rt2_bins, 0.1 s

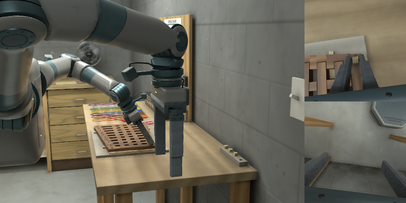R 429 -422 263, 0 0 -100, 0 100 0, 128. L 557 404 51, 50 0 -87, 1 -100 0, 20. Base. Camera 235 -1193 550, 20 96 -19, 98 -21 -1

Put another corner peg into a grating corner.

0 128 128 128 128 128 128 0 128 128 129 128 128 128 216 128 128 128
